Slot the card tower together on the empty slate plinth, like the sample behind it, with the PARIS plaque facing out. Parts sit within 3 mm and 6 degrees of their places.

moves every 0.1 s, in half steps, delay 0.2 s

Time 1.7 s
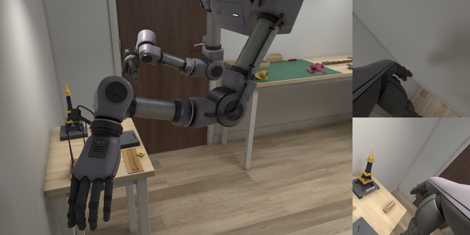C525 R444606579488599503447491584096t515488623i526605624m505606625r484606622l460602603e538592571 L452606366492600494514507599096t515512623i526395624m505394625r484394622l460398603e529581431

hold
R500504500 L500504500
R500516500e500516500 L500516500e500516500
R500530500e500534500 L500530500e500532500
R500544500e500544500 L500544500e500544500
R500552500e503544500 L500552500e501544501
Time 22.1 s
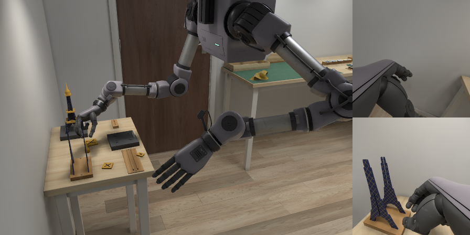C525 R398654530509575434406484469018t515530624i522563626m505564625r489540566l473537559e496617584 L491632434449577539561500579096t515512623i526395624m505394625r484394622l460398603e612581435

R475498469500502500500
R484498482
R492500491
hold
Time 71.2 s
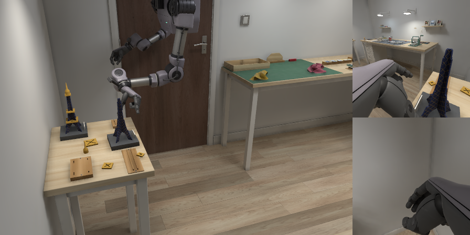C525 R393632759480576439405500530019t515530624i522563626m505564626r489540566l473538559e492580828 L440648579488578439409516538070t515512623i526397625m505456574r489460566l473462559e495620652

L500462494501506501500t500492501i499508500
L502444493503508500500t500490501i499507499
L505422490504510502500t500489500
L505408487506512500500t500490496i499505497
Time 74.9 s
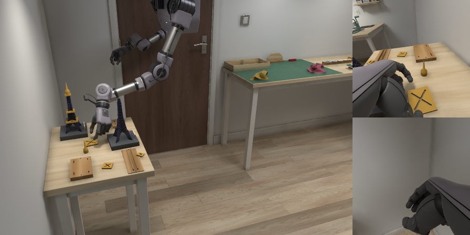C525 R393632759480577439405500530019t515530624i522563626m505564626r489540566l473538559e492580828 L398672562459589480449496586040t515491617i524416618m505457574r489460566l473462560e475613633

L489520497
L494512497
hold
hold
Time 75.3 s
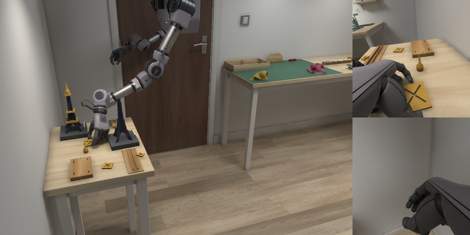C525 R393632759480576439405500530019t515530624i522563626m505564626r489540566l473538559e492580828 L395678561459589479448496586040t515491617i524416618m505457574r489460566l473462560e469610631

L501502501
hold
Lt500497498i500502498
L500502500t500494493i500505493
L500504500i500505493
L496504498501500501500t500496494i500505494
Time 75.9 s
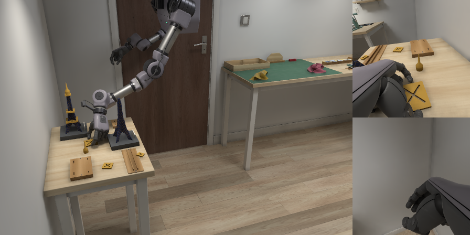C525 R393632759480576439405500530019t515530624i522563626m505564626r489540566l473538559e492580828 L395679561459589480448496586038t516490616i524418617m505457574r489460566l473462560e468609631

L496506498t500496497i500505498
L497504497501498501500t500499500i500502500
L499504499t500496501i500505500m500500498r500500498l500500499
Lt500493500i499508499m500500497r500500497l500500497
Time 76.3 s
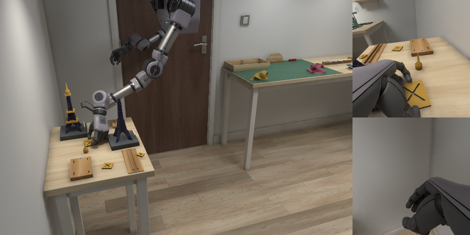C525 R393632759480576439405500530019t515530624i522563626m505564626r489540566l473538559e492580828 L394680560459589480448495585032t516486609i524421610m505457574r489460566l473462560e467609630

L500504500501500499500i499508499m500500497
Lm500500497r500500497
Lt501492500m500500497r500500497l500500498
Lm500500497l500500498
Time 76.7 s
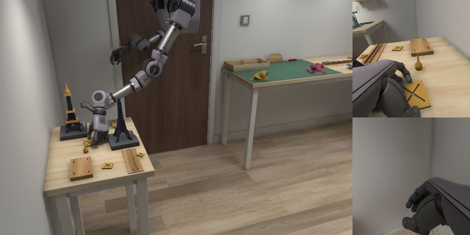C525 R393632759480576439405500530019t515530624i522563626m505564626r489540566l473538559e492580828 L394680560459589480448495585032t515486610i524421611m505457571r489460563l473462557e467608630

Lm500500497r500500497l500500498
L501504501m500500497l500500498
L501498501
L500488503m500500497r500499498l500499498
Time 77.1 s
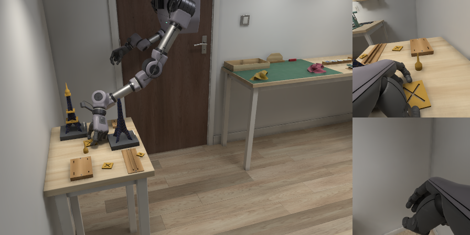C525 R393632759480576439405500530019t515530624i522563626m505564626r489540566l473538559e492580828 L394680560459589480448494585032t515486610i524421611m505456567r489460560l473462555e467608630

L499472501
L500460500
L501464499m500499498r500499499l500499499
L500478500
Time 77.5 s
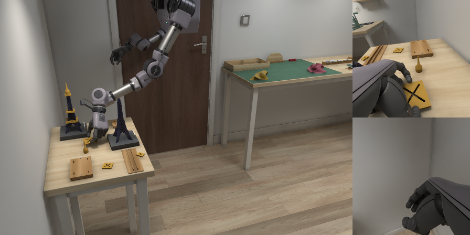C525 R393632759480577439405500530019t515530624i522563626m505564626r489540566l473538559e492580828 L394675560459589481448494585032t515486611i524422611m505456564r488459557l473461552e468609631

L499488499
Lr500499499l500499499
hold
hold
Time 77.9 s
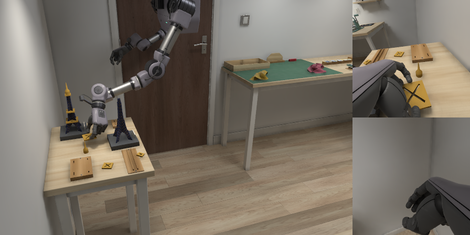C525 R393632759480576439405500530019t515530624i522563626m505564626r489540566l473538559e492580828 L394671560459589481448494585032t515486611i524422611m505455563r488458557l472461552e470610631

L501490501
L504478502
L508460500
L516440499
L518418499500502500500
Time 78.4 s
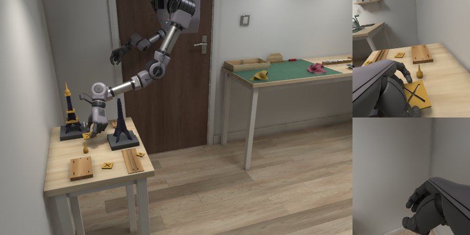C525 R393632759480576439405500530019t515530624i522563626m505564626r489540566l473538559e492580828 L395669560459589480448494585032t515486611i524422611m505455563r488457556l472460551e471611631

L523404501
L524392500500502500500
L524394500
L528394501500502500500
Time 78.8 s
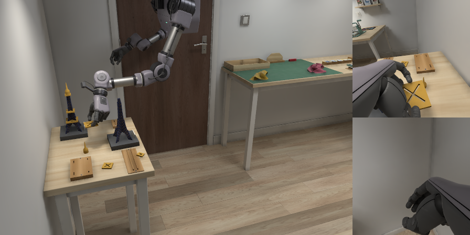C525 R393632759480576439405500530019t515530624i522563626m505564626r489540566l473538559e492580828 L399652561458589481448494585032t515486611i524422611m505455563r488457556l472460551e477614631

L534400502
L548418502500502500500
L562434503500504500500
L581454503501504499500
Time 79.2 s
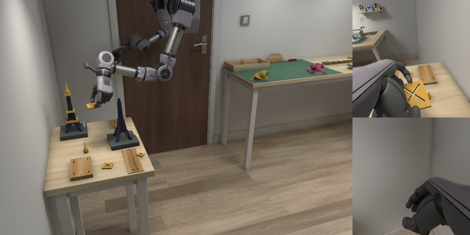C525 R393632759481576439405500530019t515530624i522563626m505564626r489540566l473538559e492580828 L405630561458589481450494586032t515486611i524422611m505455563r488457556l472460551e481614628

L589470503501504499500
L583482503501504501500
L571492503501504501500
L550496501
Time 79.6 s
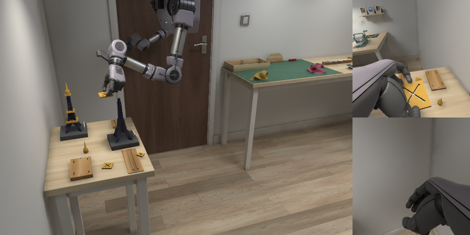C525 R393632759481576439405500530019t515530624i522563626m505564626r489540566l473538559e492580828 L421618562457589483452494588032t515486611i524422611m505455563r488457556l472460551e495616622

L530496500
L513498499500502500500
hold
hold
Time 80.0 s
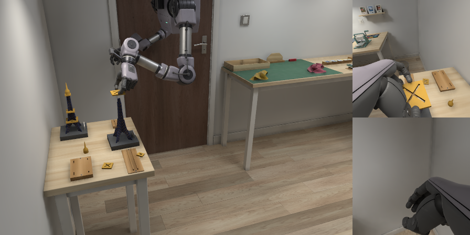C525 R393632759481576439405500530019t515530624i522563626m505564626r489540566l473538559e492580828 L433617562456588484454493588032t515486611i524422611m505455563r488457556l472460551e510614615

hold
L500504500
L500510500
L500518500501498499500
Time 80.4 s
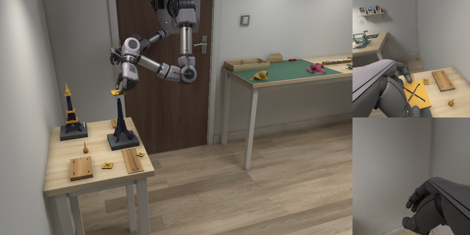C525 R393632759480577439405500530019t515530624i522563626m505564626r489540566l473538559e492580828 L433617562456588484455493589032t515486611i524422611m505455563r488457556l472460551e511614614

L500524500
L499520499
L500516500
L500512500
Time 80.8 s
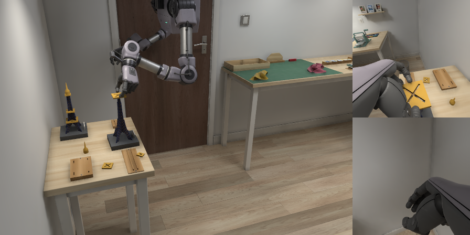C525 R393632759480576439405500530019t515530624i522563626m505564626r489540566l473538559e492580828 L433621562457589485454493588032t515486611i524422611m505455563r488457556l472460551e511615616

L500510500
L500506500
L500506500
hold
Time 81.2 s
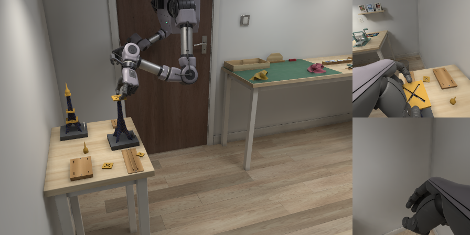C525 R393632759480576439405500530019t515530624i522563626m505564626r489540566l473538559e492580828 L433623562457589484454493588032t515486611i524422611m505455563r488457556l472460551e512615617

Lt502492498
hold
hold
L500498500
L500492500
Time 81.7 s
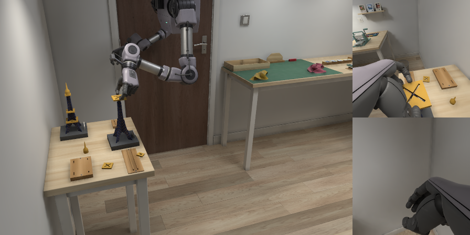C525 R393632759480576439405500530019t515530624i522563626m505564626r489540566l473538559e492580828 L433623562456589484454493589033t516486610i524422611m505455563r488457556l472460551e512615617

L500486500
L500484500
L500490500
hold
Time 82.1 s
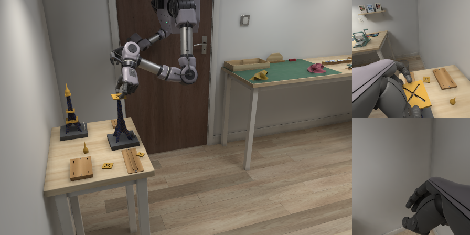C525 R393632759480576439405500530019t515530624i522563626m505564626r489540566l473538559e492580828 L433621562457589485454493589032t516486610i524421611m505455563r488457556l472460551e512615616

hold
L499502501499500499500
L497504500497500497500
L497508500
L499510501499502499500
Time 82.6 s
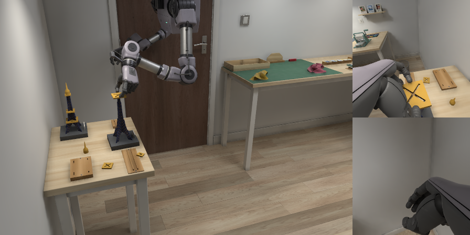C525 R393632759480576439405500530019t515530624i522563626m505564626r489540566l473538559e492580828 L433621562457589484454493589032t516486610i524421611m505455563r488457556l472460551e511615616

L501512501499502499500
L500510500
L500508500
hold
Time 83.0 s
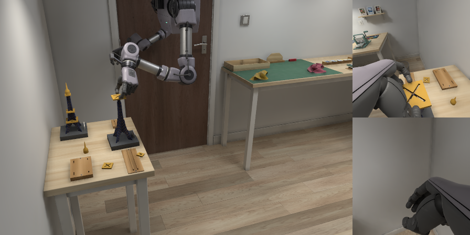C525 R393632759480577439405500530019t515530624i522563626m505564626r489540566l473538559e492580828 L433623562458589484455495589032t516486610i524421611m505455563r488457556l472460551e511616618

L500504500
hold
L500504500500500500500
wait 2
L500498500
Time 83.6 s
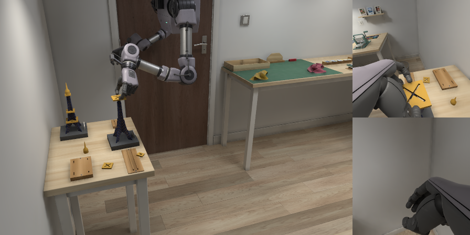C525 R393632759480576439405500530019t515530624i522563626m505564626r489540566l473538559e492580828 L433623562458589483455496589032t516486610i524421611m505455563r488457556l472460551e511616619

L500492500
L500486500
L500484500
L500490500
hold
